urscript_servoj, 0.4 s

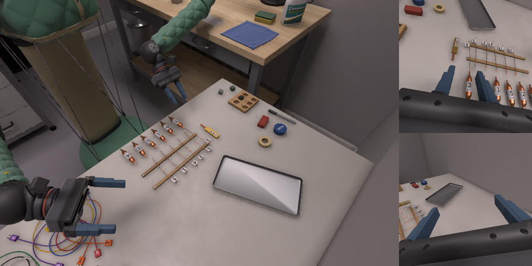R joints 5 24 7 107 -103 52 -64, 782 -341 228, 74 63 -21, 67 -70 25, 110. L joints 49 48 -95 130 -6 -73 -89, 582 102 118, 76 -16 -63, -16 -99 6, 41. Torso joints 766. Camera 1058 -369 717, -39 49 -78, 79 61 -2
servoj([0.0822, 0.4129, 0.1175, 1.8605, -1.7947, 0.9087, -1.1113]) # right
rq_move(0) # right
servoj([0.8563, 0.8464, -1.6563, 2.2721, -0.0991, -1.2705, -1.5553]) # left
rq_move(159) # left
set_torso([0.766])

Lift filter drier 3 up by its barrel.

servoj([0.0809, 0.4128, 0.1182, 1.8606, -1.7932, 0.9082, -1.1132]) # right
servoj([0.8189, 0.7235, -1.6801, 2.2154, -0.0940, -1.4428, -1.5351]) # left
set_torso([0.767])
